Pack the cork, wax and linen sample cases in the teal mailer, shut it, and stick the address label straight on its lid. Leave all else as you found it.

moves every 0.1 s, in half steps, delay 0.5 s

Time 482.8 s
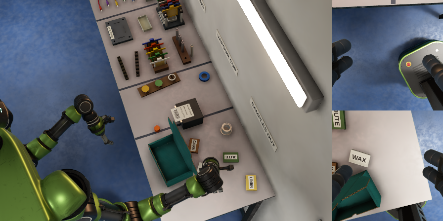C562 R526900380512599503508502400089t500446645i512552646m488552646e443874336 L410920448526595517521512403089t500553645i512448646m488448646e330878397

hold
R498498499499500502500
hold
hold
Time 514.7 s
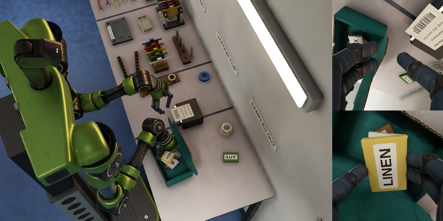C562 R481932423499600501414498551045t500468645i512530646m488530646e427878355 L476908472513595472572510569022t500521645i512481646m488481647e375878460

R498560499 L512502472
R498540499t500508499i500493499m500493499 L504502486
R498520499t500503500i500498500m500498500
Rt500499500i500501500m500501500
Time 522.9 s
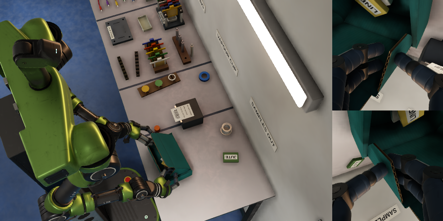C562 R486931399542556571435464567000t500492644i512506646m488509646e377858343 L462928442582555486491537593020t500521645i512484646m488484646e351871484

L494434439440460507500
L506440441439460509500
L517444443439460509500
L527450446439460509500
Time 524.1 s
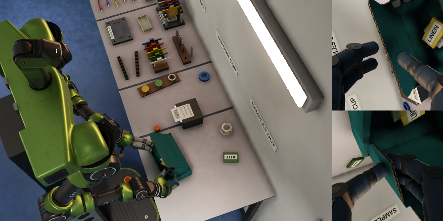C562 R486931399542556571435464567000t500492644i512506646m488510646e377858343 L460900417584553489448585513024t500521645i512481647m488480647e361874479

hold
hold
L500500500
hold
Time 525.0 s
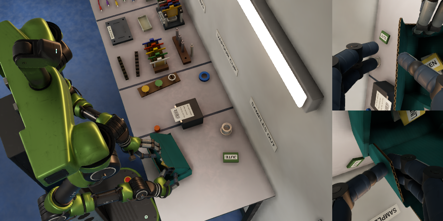C562 R486931399542556571435464567000t500492644i512506646m488510647e377858343 L467899412585552489447581475024t500521645i512481647m488480647e364876474

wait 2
Rt500510496i500483490m500486493 L499506502500498500500
Rt500516492i500478487m500480490 L499512502500496500500
Rt500517491i500478486 L500522504500494500500
Rt500518491i500477486m500480490 L505530507500494500500
Rt500517492 L511536509500494500500
L516538512t500496500i500504500m500505500
L519532511t500495500i500505500
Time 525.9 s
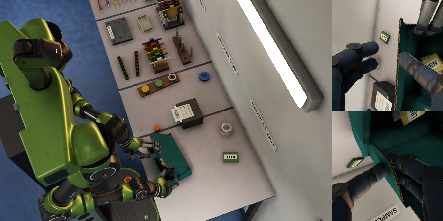C562 R486931399542556571435464567000t500492644i512505646m488509646e377858343 L468899412585552489447581475024t500521645i512481647m488480647e364876474

L517524510t500495500m500505500
L510516506t500495500i500505500m500505500
L505510503t500495500i500505500m500505500
Lt500495500i500505500m500505500
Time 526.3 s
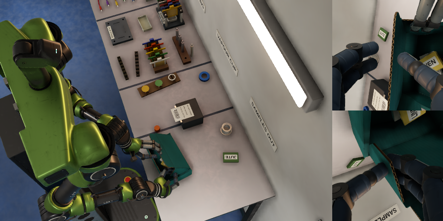C562 R486931399542556571435464567000t500493643i512505646m488509646e377858343 L469904413585552492448581473024t500521645i512481647m488480647e364876474

L502502501t500495500i500505500m500506500
Lt500495500i500505500m500506500
Rt500513495i500482490m500484493 Lt500495500i500505500m500506500
Rt500504498i500494497m500494498 Lt500496498i500504498m500503498
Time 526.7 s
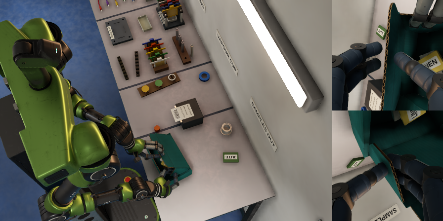C562 R486931399542556571435464567000t500493643i512505646m488509646e377858343 L471908415585552493448581473012t500515645i512486647m488486647e364876473

Rt500499500i500501500m500501500 Lt500487493i500511495m500509495
Rt500498500i500502500m500502500 Lt500478486i500518490m500516490
Rt500497500i500503500m500503500 Lt500476485i500520489m500517490
Rt500496500i500503499m500503499 Li500521489m500517491
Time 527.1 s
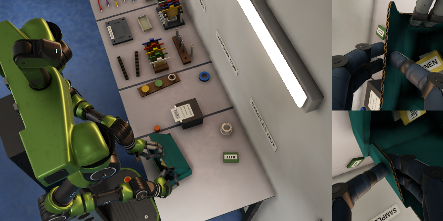C562 R486931399542556571435464567000t500493644i512505646m488509646e377858343 L471909415585552493448581473001t500510646i512490647m488493647e364876473

Rt500493501i500507500m500504499 Lt500478487
Rt500493502m500503500 Lt500479488
Rt500496501i500505501
R498498499
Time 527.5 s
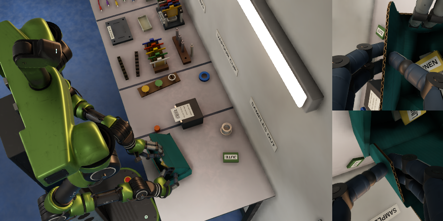C562 R486931399542556571435464567002t500491644i512508646m488512647e377858343 L471909415585552493448581473000t500507644i512492646m488495645e364876473

R497494498498500499500t500495500i500506500m500504500
R485486494497502498500i500505500m500504500
R476476486495502497500
R470468471488504500500
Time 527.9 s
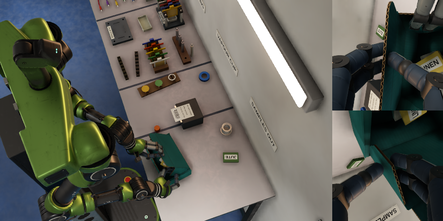C562 R486931399542556571435464567013t500484645i512514646m488515646e377858343 L472908415585552493448581473000t500507644i512492646m488495645e364876473

R478462457479508504500t500496500i500505500m500505500
R504462442465512512500t500488500i500513500m500513500
R534466434454512520500t500480500i500520500m500521500
R568472442449506528500t500475500i500526500m500526500
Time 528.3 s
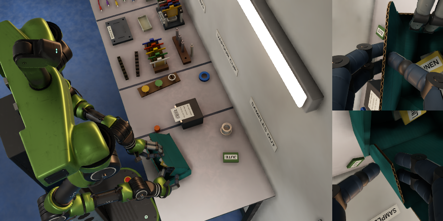C562 R485930398543556571435465567022t500480645i512519646m488519647e376856340 L472908415585552492448581473000t500507644i512492646m488495645e364876473

R592476465452496539500t500478500i500522500m500522500
R605480506463484548500
R603486541475472555500
R590494573488464557500
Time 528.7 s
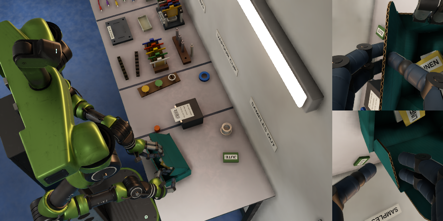C562 R482924391544566561439472574037t500472645i512527646m488526647e373854339 L471908415585552493448581473000t500507644i512492646m488494645e364876473

R569502593499462557500
R545512607508462558500
R523518615514462559500
R503526619519464559500
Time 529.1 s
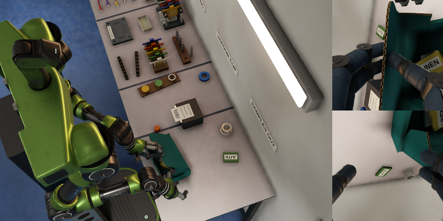C562 R496921386526587542442479579085t500448645i512550647m488550647e394869351 L471908415585552492448581473000t500507644i512492646m488494645e364876473

R487532622521466560500
R470538619522468559500
R462540614519472555500
R461534591516480544500
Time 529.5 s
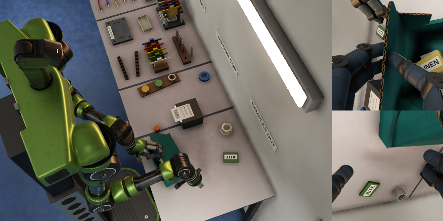C562 R506922401488589543437460566087t500447645i512551647m488552647e424878361 L472908415585552493448581473000t500507644i512492646m488494645e364876473

R467526564511486532500 Li500522489m500517492
R480516535
R489508515
hold
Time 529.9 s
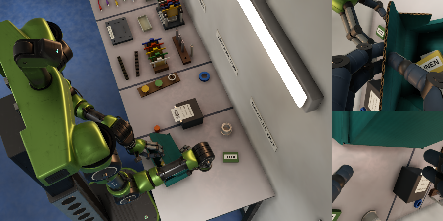C562 R504927420451574546444433548087t500447645i512551647m488552647e444877369 L472908415585552493448581473000t500507644i512492646m488494645e364876473

hold
hold
hold
hold
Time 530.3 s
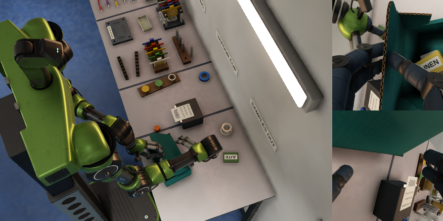C562 R499931431435561545453421539087t500447645i512551647m488552647e450876373 L472909415585552492448581473000t500507644i512492646m488494646e364876473

R498500499
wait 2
R492504498
R489510496
R478516494501500498500
R474520492
R473516491 L497502498501500498500t500480489i500522488
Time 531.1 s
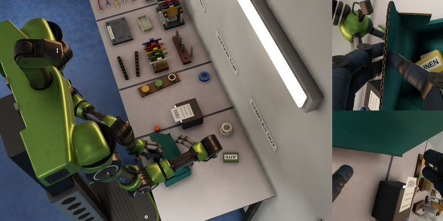C562 R499932431435561546453421539087t500447645i512551647m488552647e450876373 L472909415585552493448581473000t500507644i512492646m488494646e364876473

R477510491501500498500 L497504498503500495500
R483504493 L493510496506500490500
L491518495509500484500
R493500496 L490526494513500477500
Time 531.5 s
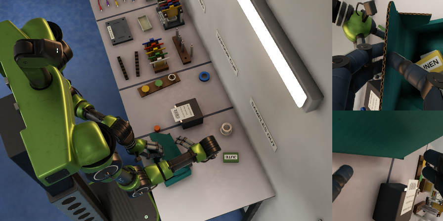C562 R496934431435561546453421539087t500447645i512551647m488552647e448876372 L472909415585552493448581473000t500507644i512492646m488494646e364876473

L490534497517500471500
R493500496 L492542498521500464500
R491502495 L497546501523500460500
R487504495t500503501 L503550502522500457500t500479488i500519491m500518491
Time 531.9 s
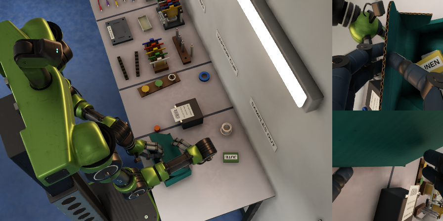C562 R493935430436561546452421538088t500447645i512551647m488552647e445877371 L471909414587549494452584475000t500507644i512492646m488494646e363876475

L510554506525500457500
Rt500506501 L516556509525500457500
R490504494t500506501 L517550507524502458500
Rt500506501 L515544506519502463500t500477486i500515493
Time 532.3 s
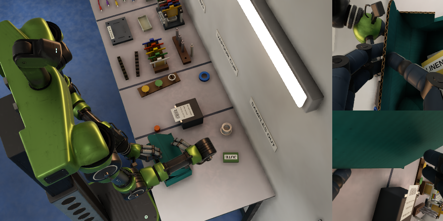C562 R494935430437562546451422537091t500444645i512551647m488552647e445877370 L469913413595531498469593483000t500506643i512491646m488494646e363875480

L515540506515502470500t500477486i500517492
Rt500506501 L515532506509500480500
R490504497t500507501 L512526507506500490500
L509520505
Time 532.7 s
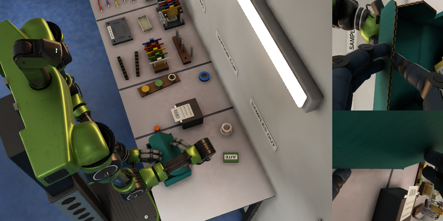C562 R493935429437562546451422538090t500445645i512552646m488552647e444877370 L471920414600506501494600497000t500508644i512494645m488490646e366875480

Rt500508501
Rt500508501
Rt500508501
Rt500509501
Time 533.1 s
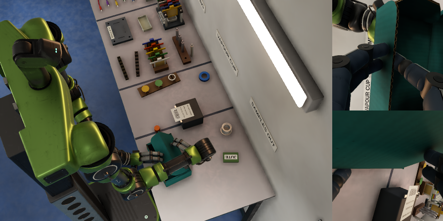C562 R493935429437562546451422538090t500444645i512552646m488552647e444877370 L472923415599489500511599505000t500508645i512493645m488488646e369876477

hold
L506514501t500480488i500515493m500522491
R489504496499502502500t500510501 L504516500496502511500t500495495i500502497m500509496
R487504495501502498500 L501518494494500515500t500512500i500488501m500493500
R484504495503502495500 L495520488491500520500t500518501i500483502m500489501
R486502496505500491500 L490516481489500524500t500520502i500482502m500490500
R489500496507500488500i500498501 L485514478487502527500t500511501i500490501
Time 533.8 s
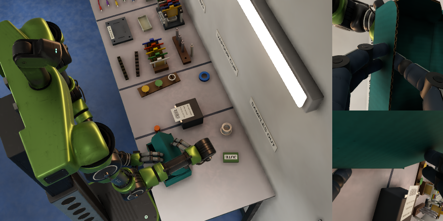C562 R493935429437562546451422538090t500445645i512552646m488552647e444877370 L472924415599487500513599506001t500508645i512493645m488487646e369876477

R490500497508500486500t500503500i500498501 L485516482486502529500t500504500
R491500495508500486500t500501500 L486516488483500534500m500505499
R493500496508500486500t500499500i500499500 L489518491481500537500t500499500m500509498
R493502496508500486500t500495500 L490518494480500539500m500513498
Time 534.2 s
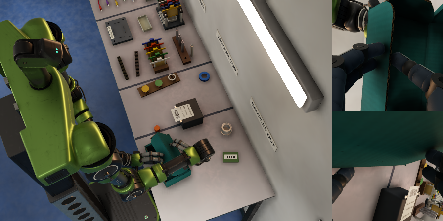C562 R492936429438563547449422537085t500451646i512554646m488552647e441878369 L472926414600494501506600503025t500520645i512481646m488474648e370876477

R491504495508500486500t500494499 L490520494479500541500m500517497
R490506497507500483500t500495499 L489520496479500541500m500519497
R489506496508500482500t500495499 L488520493479500541500m500517497
R489506496509500480500 L486520492480500539500m500513498
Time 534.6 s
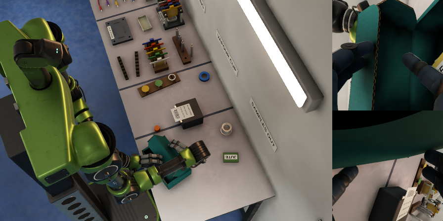C562 R491936428443565550443425534081t500454646i512553647m488552647e437878366 L470929411600510500491599495041t500527645i512475647m488463648e369876478

R489506496510500478500i500498500 L486520492481500537500m500507499
R490506494510500478500t500498500 L486518492483502534500m500503500
R490506494511500476500t500499500 L488518493484502528500m500499501
R488506493511500476500t500501500i500497500 L488520493487500523500m500496502
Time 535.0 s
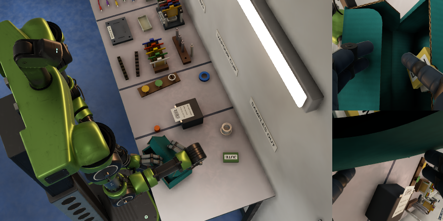C562 R491936428448567553437428530086t500449646i512553647m488552647e432878363 L468932410595531498469594485034t500526645i512475647m488475646e367876477

R489506496512500475500t500501500 L490522494491500516500m500494502
R487508495512500475500i500496500 L490524494m500493503
R489510496513500473500 L491524495m500492503
R489512496513500473500t500501500i500495500 L491522495501500498500m500491503
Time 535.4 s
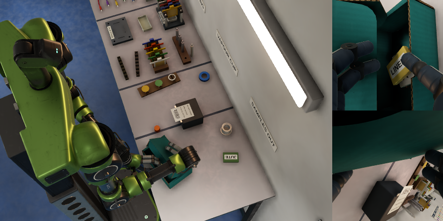C562 R490937427456570557430434527090t500446645i512553646m488552647e425878360 L465936409587549494451584476030t500526645i512475647m488484644e366876476

R491512495512500475500i500495501 L488516493502500497500m500490502
R491512495511500476500i500494501 L483506490m500490502
R493514496511500476500 L475496488m500490501
R492514498511500474500i500493501 L468484484m500490501
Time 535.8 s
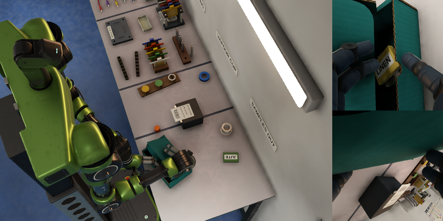C562 R488937427465571562422442522089t500446645i512554646m488552647e417877356 L464940408582556491444578472031t500526645i512475647m488482645e366876475

R492516498512500472500i500492501 L464474482
R495516497513500470500 L463464481m500497500
R495516497514502471500i500492502 L466460483m500503500
R497516498514502471500 L471462486m500505499
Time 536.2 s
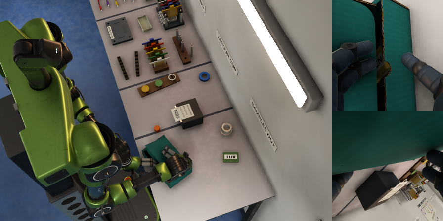C562 R488938426474570567415451518089t500447645i512555646m488552647e411875353 L461942407583555492445579472033t500526645i512475647m488478647e366876476

R497514498513500473500i500493501 L478470490
R498514499512500475500t500500501 L486478492
R500512500509500480500 L493486496
R500510500506502485500i500495500 L497492498m500501500
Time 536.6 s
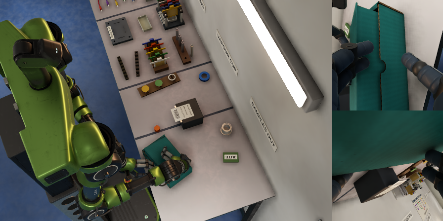C562 R487940426484568571408463515088t500447645i512553646m488552647e406873350 L456938404583555492445579472037t500526645i512475647m488470647e366875479

R500510500503502490500i500495500
R498510499 L500496500
R498510499500500496500t500500499
Ri500494501
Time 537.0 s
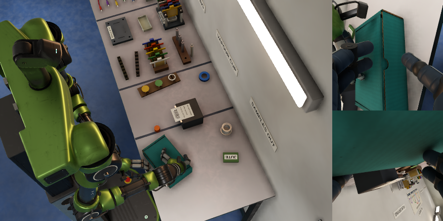C562 R487942426494564576404476513087t500447646i512551647m488552647e402872347 L452933402583555492445579472035t500526645i512475647m488474646e367875481

hold
hold
R500504500 L505500515t500496500i500505500m500504500
R500496500 L513498533501500498500t500495500m500505500
